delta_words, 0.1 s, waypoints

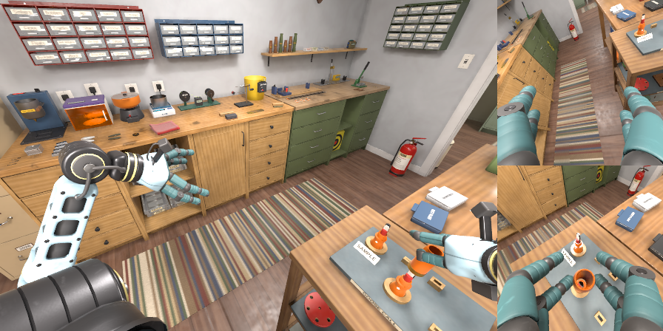R 386 376 249, 12 69 71, 99 -1 -17, 42, tips 19 -29 131, 19 29 131, -19 27 134, -19 -16 131. L -146 314 409, 64 55 54, 41 35 -84, 112, tips 19 66 131, 19 -66 131, -19 -66 131, -19 66 131. Base. Camera 1446, 0 57 82, 100 0 0

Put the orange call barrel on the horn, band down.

R left 4 down 36 tipright 2 open 1t500500500i500500500m500485496r500517493 L right 0 tipaway 0 B500500500
